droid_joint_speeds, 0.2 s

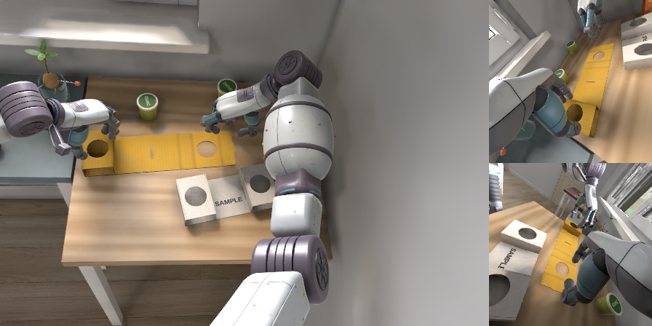R joints 53 16 -30 56 75 -97 -90, 730 -109 79, -4 10 -99, -32 94 10, 27, tips 24 25 134, 25 90 135, 8 55 92. L joints 28 45 -39 114 33 -64 25, 588 178 74, 0 -1 -100, -93 37 0, 62, tips 22 -17 153, 30 -99 155, 6 -99 154. Torso joints 569. Base. Camera 74 -228 1051, 52 5 -86, 29 -95 12

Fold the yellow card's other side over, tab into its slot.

[0.11, -0.08, -0.10, -0.38, 0.00, -0.10, -0.48, 0.79, 0.000, 0.011, -0.004, 0.001, -0.006, 0.001, 0.000, 0.000, 0.000, -0.11, -0.18, 0.09, 0.09, -0.53, -0.40, 0.66, 0.48, 0.000, 0.000, 0.000, 0.000, 0.000, 0.000, 0.000, 0.000, 0.000, 0.000, 0.000, 0.000, 0.00]
